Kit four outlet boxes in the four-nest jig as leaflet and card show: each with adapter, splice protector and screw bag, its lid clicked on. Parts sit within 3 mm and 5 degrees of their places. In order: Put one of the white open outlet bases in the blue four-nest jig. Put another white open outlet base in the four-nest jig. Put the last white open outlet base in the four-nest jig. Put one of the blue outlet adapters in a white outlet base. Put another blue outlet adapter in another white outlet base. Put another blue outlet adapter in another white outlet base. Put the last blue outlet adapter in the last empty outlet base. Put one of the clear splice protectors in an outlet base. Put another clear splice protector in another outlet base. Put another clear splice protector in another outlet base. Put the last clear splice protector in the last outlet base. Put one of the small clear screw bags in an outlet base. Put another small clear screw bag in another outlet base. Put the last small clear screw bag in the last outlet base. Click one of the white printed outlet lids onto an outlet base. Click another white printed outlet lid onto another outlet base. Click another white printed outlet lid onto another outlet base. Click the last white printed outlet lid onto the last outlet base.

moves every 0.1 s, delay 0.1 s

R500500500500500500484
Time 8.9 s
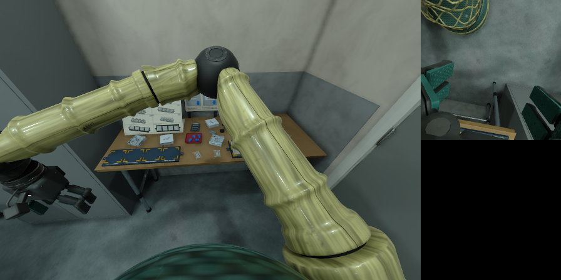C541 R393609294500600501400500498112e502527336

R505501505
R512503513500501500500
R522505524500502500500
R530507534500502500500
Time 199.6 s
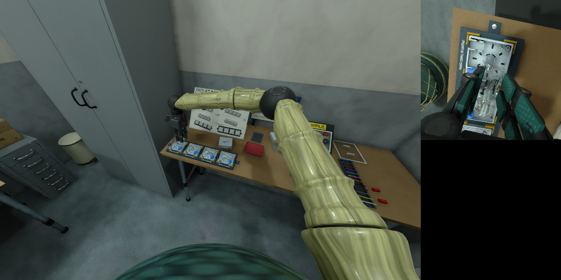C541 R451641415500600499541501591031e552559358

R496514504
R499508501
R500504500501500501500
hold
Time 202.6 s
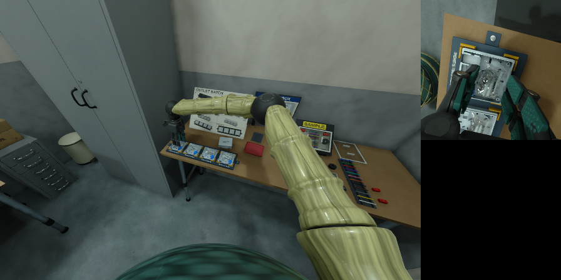C541 R449648416500600500538500592038e550562358

R501500500500500500500
hold
hold
R499500500
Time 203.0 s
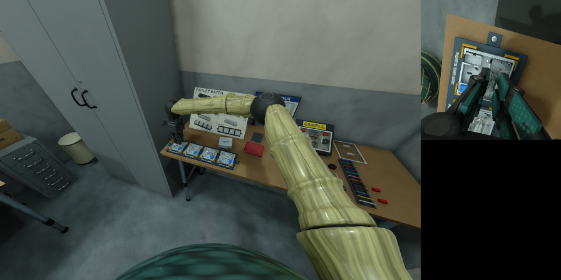C541 R449648416500600500538500592016e550562358

R499503500
R500506500
R500506500
R500505500
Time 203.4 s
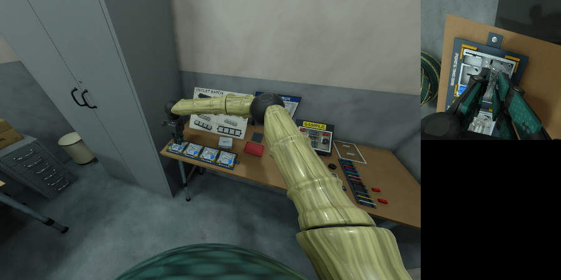C541 R449650416500600500538500592016e550564358

hold
R500501500
hold
R500500501500499500500
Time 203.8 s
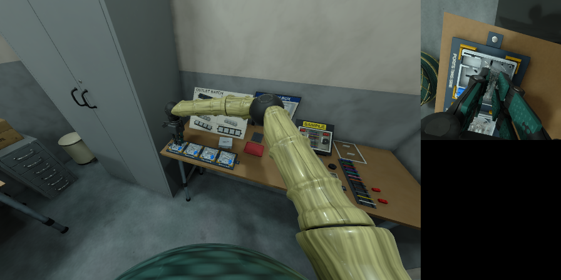C541 R449651416500600500538500592016e549564358

hold
R499500501500499500500
R499500502500499500500
R499500502500499500500
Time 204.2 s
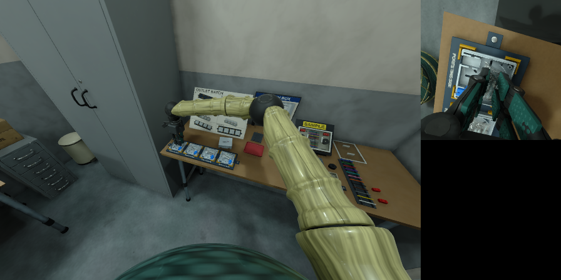C541 R448651417500600500537500593016e549564359

hold
hold
hold
R500499500
R500497500
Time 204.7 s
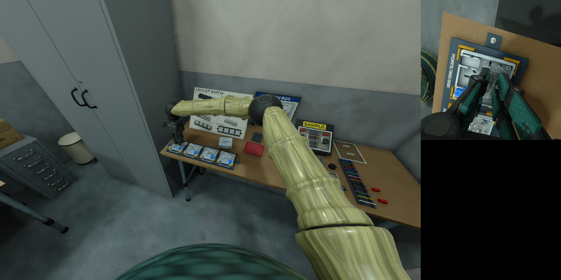C541 R448651417500600500536500593016e549564359

R500496500
R500495500
R500494500
R500494500
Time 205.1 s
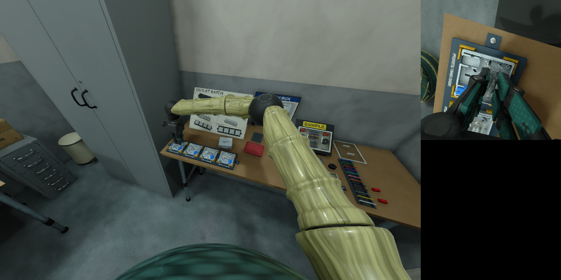C541 R448649417500600500536500593016e549563358

R500496499
R500498499500500500530
hold
hold
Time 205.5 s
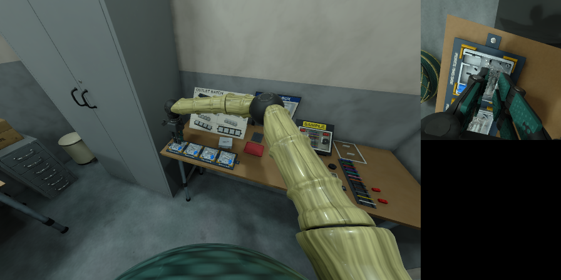C541 R448648417500600500536500593037e549563358

hold
hold
hold
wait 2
R501488500
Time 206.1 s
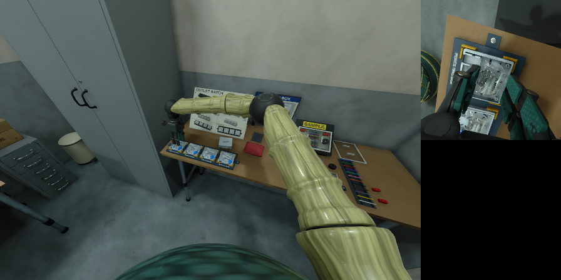C541 R448648417500600500536500593046e549563358

R506477500
R521472500500499500500
R538476500500498500540
R550484501500497500540
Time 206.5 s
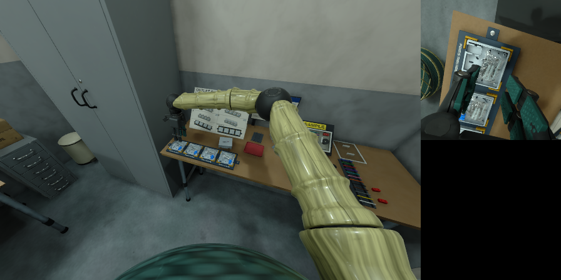C541 R457638417500600501535499594046e558556357

R554492500500497500540
R554497500499497500539
R554499500499497500500
R555500501499497500500
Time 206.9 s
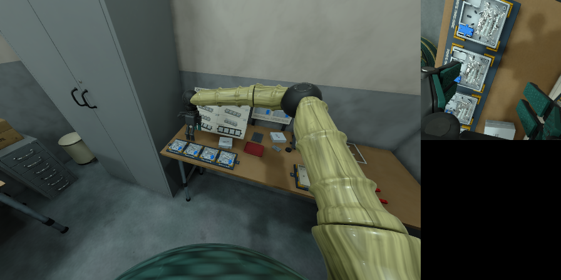C541 R480636417500600501530500595096e580553354

R556500501500497500500
R555500501500497499500
R555500501499497499500e543503486
R555500500499497500500
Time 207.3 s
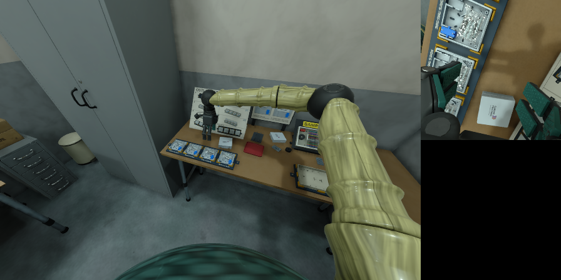C541 R504636418500600501526499597096e599553349

R555501500
R555500501500498499500
R554499501500497499500
R554499502500497500500
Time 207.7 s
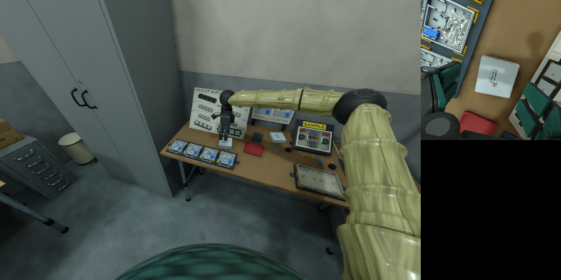C541 R528636418500600501522499598096e617554341

R554500502499497500500
R555500503499497499500
R554499504500497499500e530506480
R554499504500497500500
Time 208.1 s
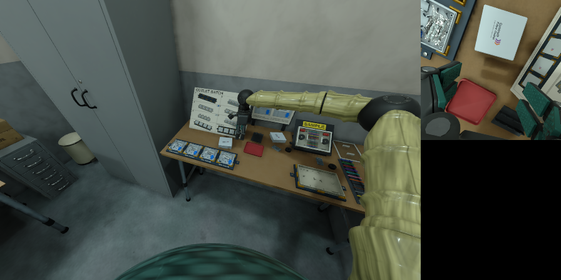C541 R551636419500600500518500598096e631555332

R554500504500497500500
R555500506500497499500
R554499508500497499500
R553499509
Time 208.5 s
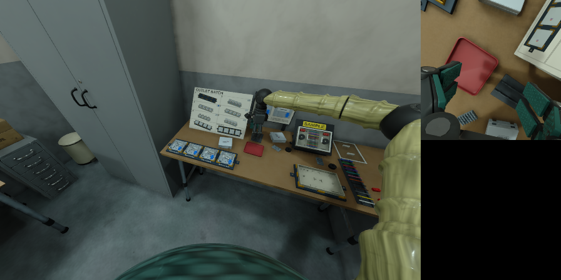C541 R575636422500600500513500599096e641557324

R554500511500498500500
R553500514500497500500
R550501517500497499500
R547504519500497499500e504509497
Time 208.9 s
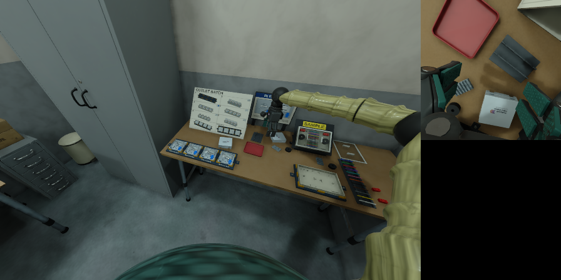C541 R598636428499600500509500600096e646559319

R544508518e502511500
R539516516501498499500
R530522513501498499500
R517524508
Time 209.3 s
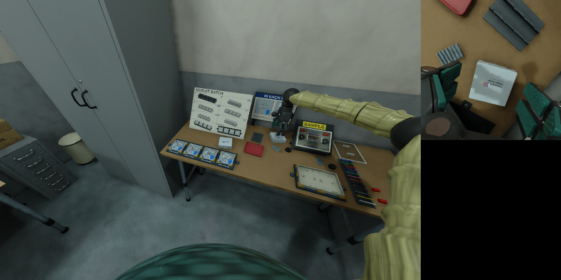C541 R615643434500600500506500600096e646565320

R507522504
R501514501
hold
hold
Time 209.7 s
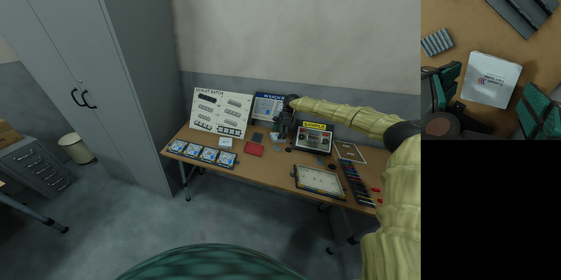C541 R617649435500600500505500600096e645567321

hold
hold
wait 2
R498499500
hold
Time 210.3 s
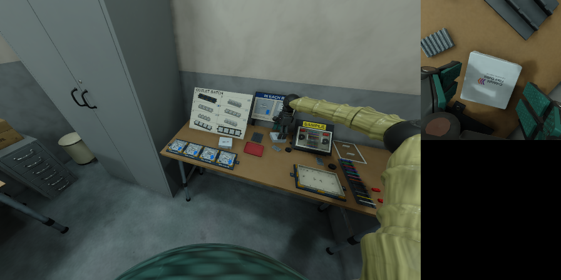C541 R617649436500600500506500600096e645567321

hold
hold
R501505499500499500500
R503511498
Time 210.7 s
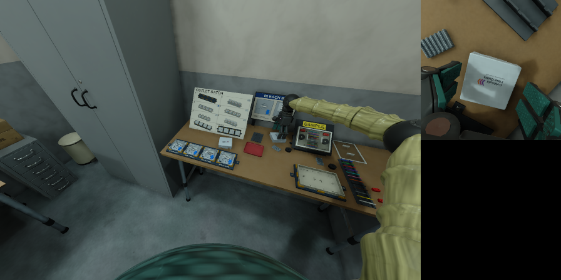C541 R617650436500600500505500600096e645568321

R503511498
R501508499
hold
hold
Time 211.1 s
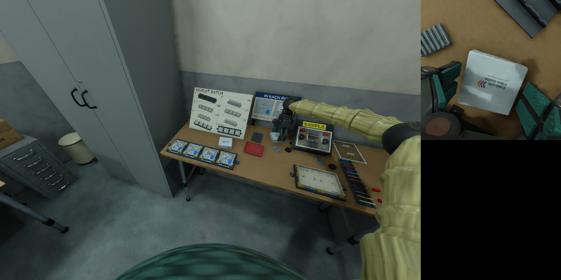C541 R618653435500600500505500600096e646569321

hold
R499500499500500501482
hold
R499499500500500500500
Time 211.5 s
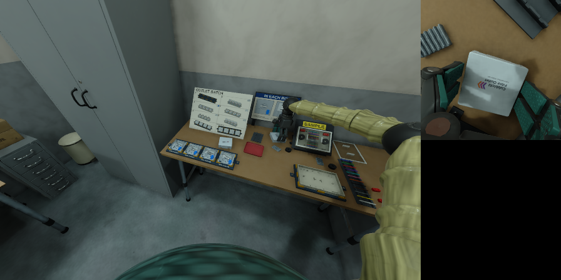C541 R618653435499600500505500600086e646569321

hold
hold
hold
R499487499500500500490
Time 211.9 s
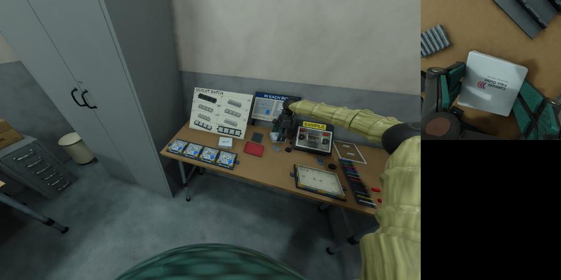C541 R617653435500600500505500600086e646569321

R495475497500498500500
R482467490500493500500
R468468483500488500500
R458478478500484500500
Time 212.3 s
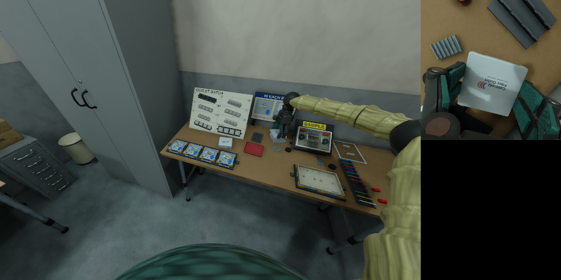C541 R611642431500600501495499600085e648564318

R452488475499482500500
R449496474499481500500e500496499
R448498473499480500500e498499502
R448500472499480500500e497499503
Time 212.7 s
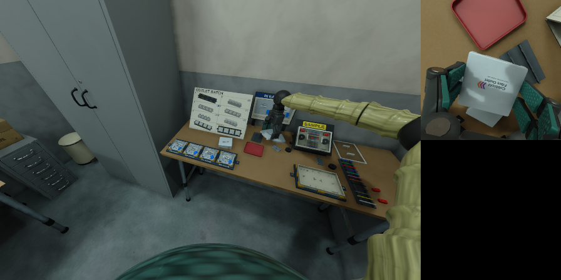C541 R590639420500600500468500595085e648561317

R449499473499480501500e495498505
R448500474499480501500e493498507
R448500473500480501500
R448500473500481500500
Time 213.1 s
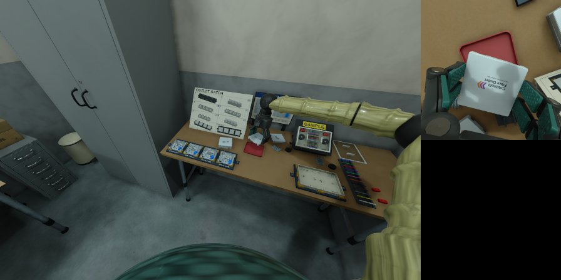C541 R568639409500600500442500581085e645560320

R448499473499481500500
R448500473499480500500
R449500474500480501500
R450500474500481501500e484500514
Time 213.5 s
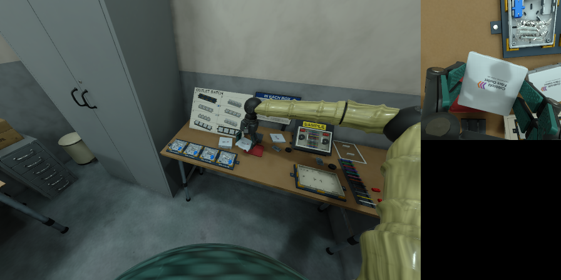C541 R546639398500600500421500561085e639558325

R452502475500482501500
R455508477499483500500
R460513479499485500500
R473518485500490501500
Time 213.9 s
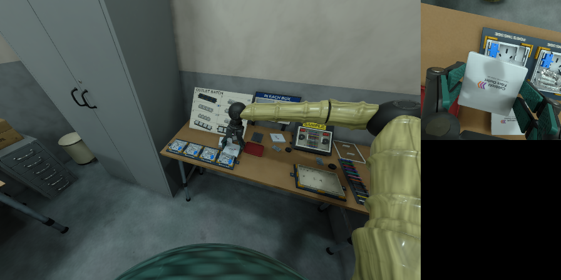C541 R527642388501600500408501539085e630558333

R485519491500494501500
R494512497
R498505499
hold
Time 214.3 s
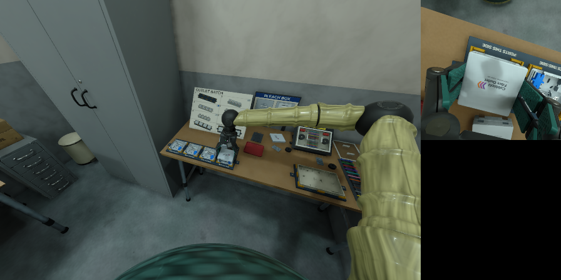C541 R523647386500600500406500534085e628560335

hold
hold
hold
R500506501
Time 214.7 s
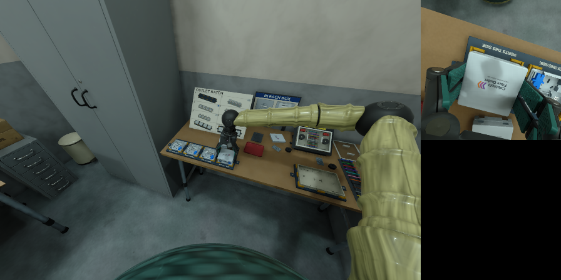C541 R523647386500600500406500534085e628560335

R501511501
R501512500
R500508500
hold
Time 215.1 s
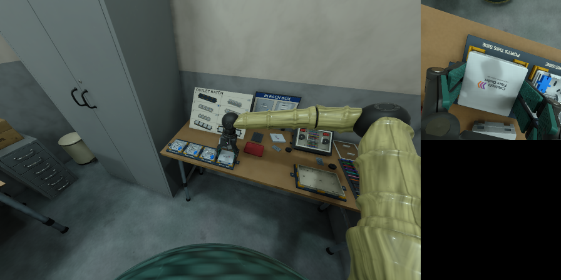C541 R523651386500600500406500534085e627562335

hold
R500506500
R500509500
R500512500e501510501
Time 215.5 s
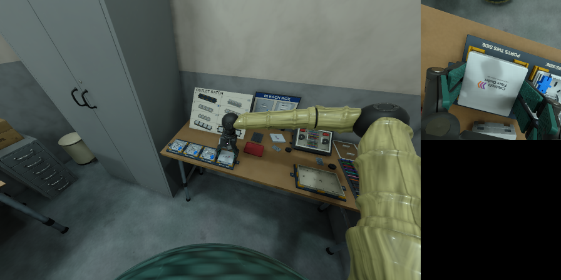C541 R523652386500600500406500534085e627562336

R500514500e499510502
R500514500
hold
hold
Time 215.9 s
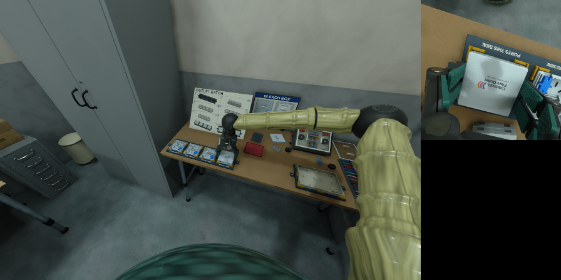C541 R523652387500600500406500534086e627563336

R500508500
R500502500
R500501500
hold
hold
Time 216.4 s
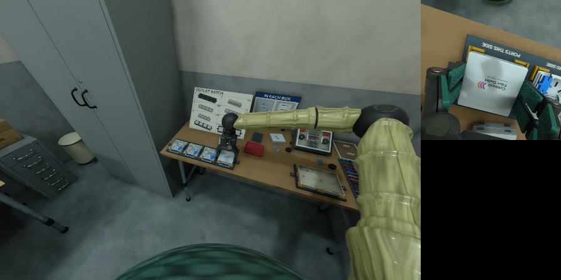C541 R523652386500600500406500534085e628562336

R499501500500499500510
hold
hold
hold
hold
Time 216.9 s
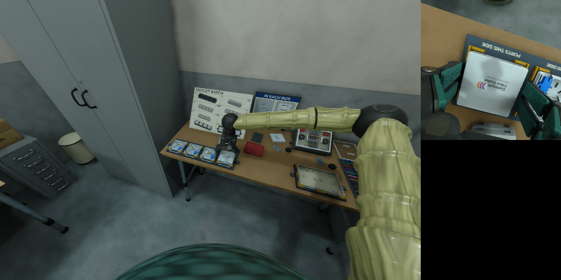C541 R523652386500600500406500534096e627563336

hold
R501489500500501500500
R504478502500502500500
R516471508500506500500
R529473515500511500500
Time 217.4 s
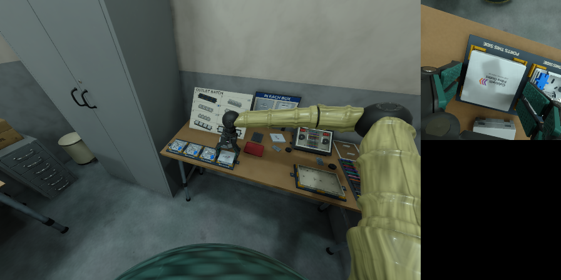C541 R525646387500600500407500536096e630559333

R539481521500515500500
R544490523500517500500e521501483
R546496524500518499500e519505485
R546499524500519499500
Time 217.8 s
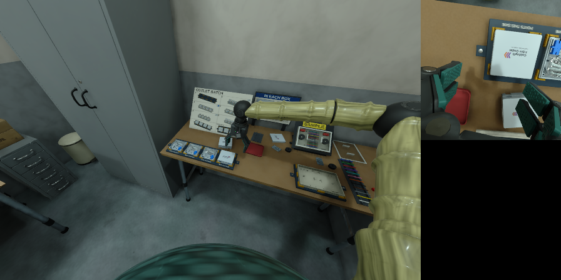C541 R542639396499600500417500556096e639558326

R546500525500518500500
R547500525500518500500
R547500525500518499500
R545500524501518499500
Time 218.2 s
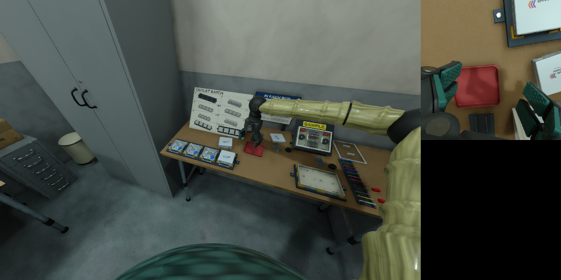C541 R562639406499600499436500577096e644559321

R545500524501518499500
R547499524500519499500e508506493
R547499525500518499500
R546500525501518499500
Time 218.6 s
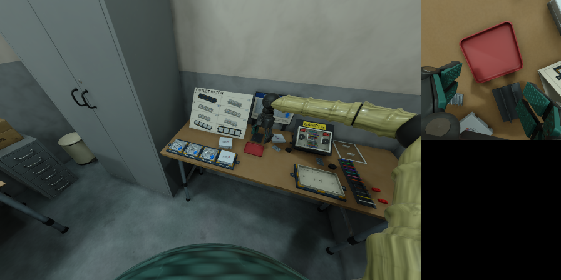C541 R583639417500600499459501591096e648561318

R545501524501518499500
R545501524501518500500
R544504523501517500500
R540509522500516499500
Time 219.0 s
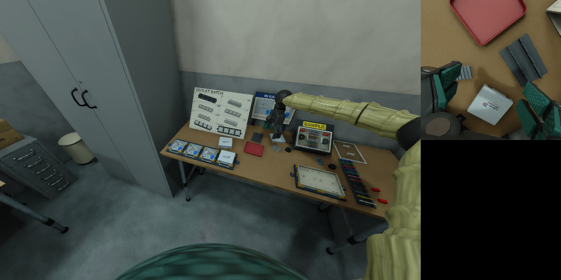C541 R603639427499600500485500599096e648563318

R534516519500514499500
R526522515501511499500
R516525508501506499500
R506522503501502499500
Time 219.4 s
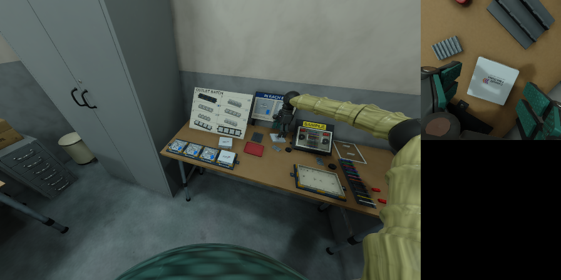C541 R617647435500600499504501600096e646567321

R500514501
hold
hold
hold
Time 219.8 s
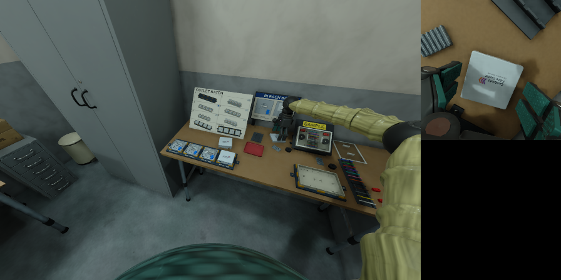C541 R617652435500600500504500600096e646568321

R500505499500502500500
R500511499500503500500
R500511500
R500507500
